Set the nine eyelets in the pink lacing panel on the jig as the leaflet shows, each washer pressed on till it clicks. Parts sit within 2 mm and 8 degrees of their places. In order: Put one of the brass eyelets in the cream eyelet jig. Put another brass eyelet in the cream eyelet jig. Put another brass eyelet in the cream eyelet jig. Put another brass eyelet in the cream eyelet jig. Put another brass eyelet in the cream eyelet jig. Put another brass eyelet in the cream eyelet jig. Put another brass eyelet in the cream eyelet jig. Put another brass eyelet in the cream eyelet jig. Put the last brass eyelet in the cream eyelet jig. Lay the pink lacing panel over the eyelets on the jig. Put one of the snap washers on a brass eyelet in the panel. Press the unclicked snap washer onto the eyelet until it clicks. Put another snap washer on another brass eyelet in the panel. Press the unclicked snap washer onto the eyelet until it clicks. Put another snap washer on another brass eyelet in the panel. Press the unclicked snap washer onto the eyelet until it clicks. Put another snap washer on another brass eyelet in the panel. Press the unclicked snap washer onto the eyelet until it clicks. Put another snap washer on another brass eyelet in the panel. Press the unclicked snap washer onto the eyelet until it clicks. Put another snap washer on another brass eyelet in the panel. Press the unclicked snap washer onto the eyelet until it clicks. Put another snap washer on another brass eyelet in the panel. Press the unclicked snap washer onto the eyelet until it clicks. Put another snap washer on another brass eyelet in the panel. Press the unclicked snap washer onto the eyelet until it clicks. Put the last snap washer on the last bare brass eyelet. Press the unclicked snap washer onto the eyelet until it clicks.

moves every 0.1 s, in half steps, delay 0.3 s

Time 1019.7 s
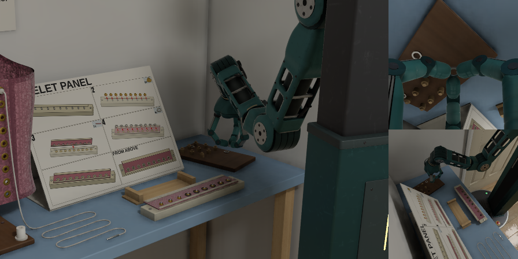C519 R526655670500600501466501406010t500487636i512507636m488507637e549625597

R459500409498462500500
R459500409498460500500
R459502411498462500500
R457500411498462500500
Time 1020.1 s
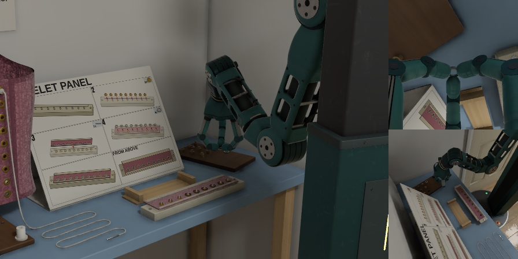C519 R517654651500600501493501400010t500487636i512507636m488507637e551628585

R457500411498462500500
R459500409498462502500
R459500409498462502500
R457502411498462500500
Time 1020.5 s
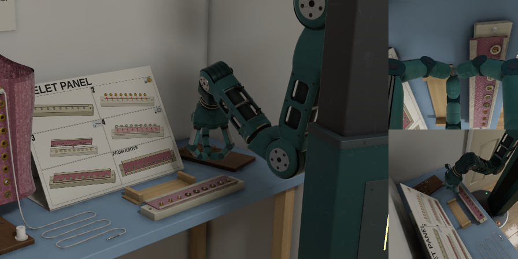C519 R509654632501600500521500402010t500487636i512507636m488507637e555630576

R457502411498462500500
R460506413498464500500
R463512418498466500500
R469518437498472500500
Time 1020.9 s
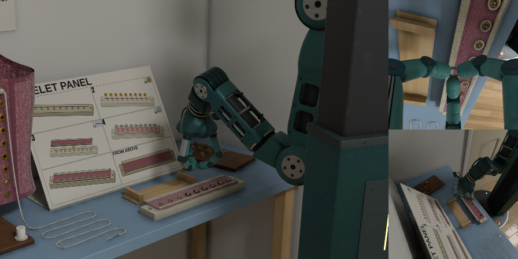C519 R500654613500600500547500412010t500487636i512507636m488507637e559631572

R481522461498480500500
R492522483498488502500
R499516494
R500510500
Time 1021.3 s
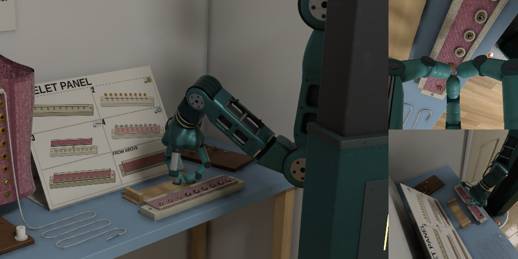C519 R493656598501600500565500424010t500487636i512507636m488507637e561631570

hold
hold
hold
R498510502
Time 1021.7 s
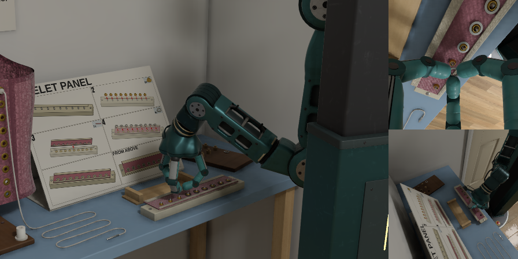C519 R493660597500600500568500427010t500487636i512507636m488507637e563631569

R498520502
R500524502
R500518500t500503498i494496495m506496495
R500510500t500501499i498499498m502499498
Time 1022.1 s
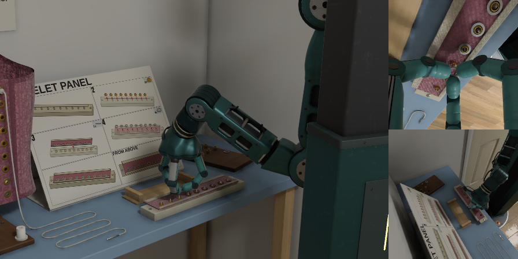C519 R493661597500600500568500427010t500487636i512507636m488507637e563631569

Rt500499500i501500500m499500500
Rt500498500i501501500m499501500
Rt500497500i502501500m498501500
hold
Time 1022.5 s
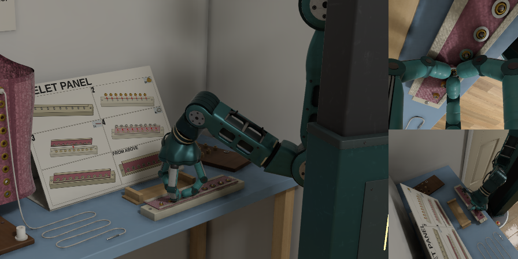C519 R492664597500600500568500427010t500487636i512507636m488507636e564631569

hold
R500494498
R500490498
R500484498
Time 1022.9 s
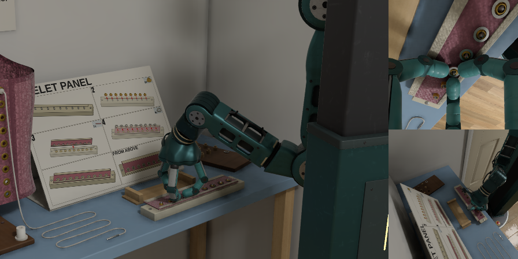C519 R492664598499600500568500427015t500484636i514508636m486508637e564631569

R500482500
R500484500
R500490500
R500494500
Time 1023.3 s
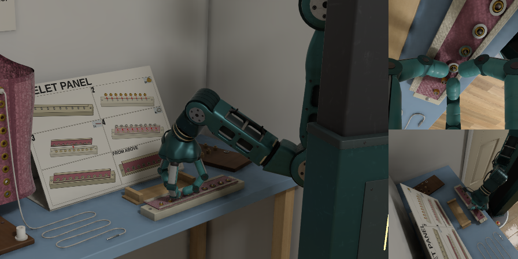C519 R492661597499600500568500427015t500484636i514508636m486508637e563631569

hold
hold
hold
R500508500t500502500i498499500m501499500
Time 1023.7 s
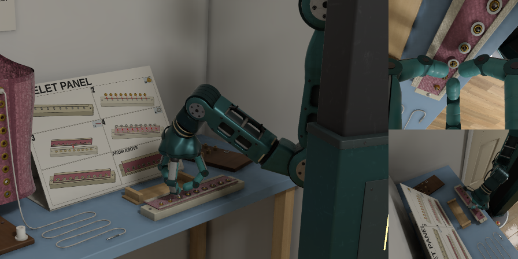C519 R492660597500600500568500427015t500484636i514508636m486508637e562631569

R500514500t500504498i495497497m506497497
R502516502t500502500i498499500m502499500
R502514502t500502499i497498498m503498498
R500512500t500507496i491495494m509495494
R500512500t500501500i499500500m501499500
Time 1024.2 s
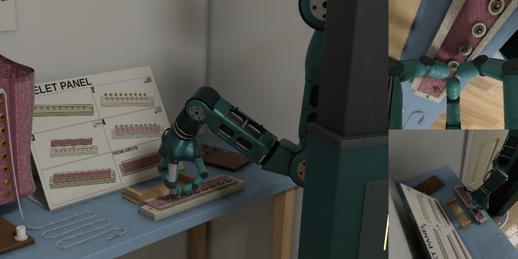C519 R493662597500600500568500427008t500487635i511506635m490506635e563631569

R500520500t500504498i495497497m506497497
R500530500t500497503i503502504m497502503
R502524500
Ri503502504
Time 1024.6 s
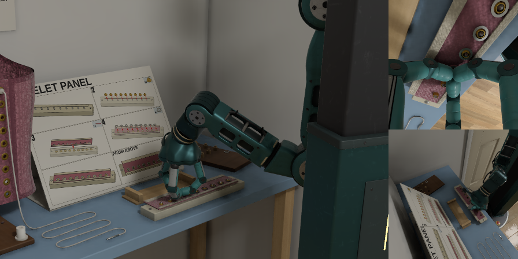C519 R492665597499600500568500427002t500490634i508505633m492505634e565631569

Rt500500502i500500502m501500502
Rt500500501i499499501m501499501
R502522500499500496500
R502518500
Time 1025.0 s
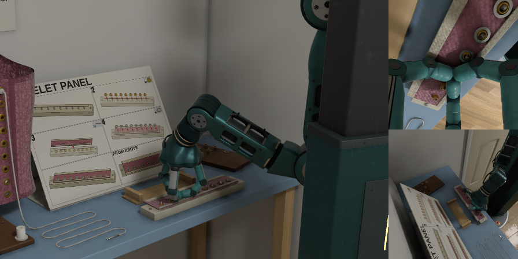C519 R492665597498600500568502427003t500490633i508505632m492505632e565631569

R502506500
R500494500
R500484500t500501501
R503474503500502500500
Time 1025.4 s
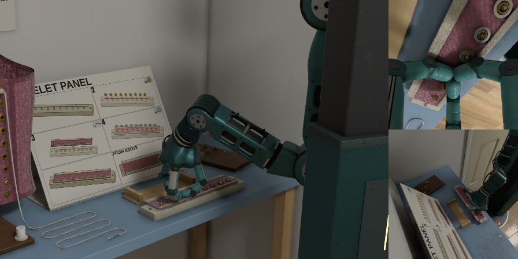C519 R492665597499600500568501427003t500490634i508505633m492505633e565631569

R507462511500510500500t500499501i501501501m499501501
R510456526500518500500t500494501i505503501m495503501
R519460557500528500500t500492501i507504502m493504502
R530472586500534500500t500493501m493504502
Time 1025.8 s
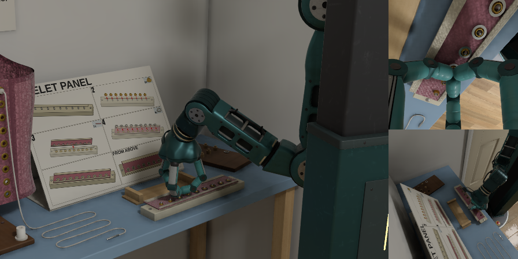C519 R493660598500600500566500425002t500490635i508505634m492505634e563631569

R537484600500538498500i504502501
R540494604500538498500
R541498606502538500500
R541500606502540500500
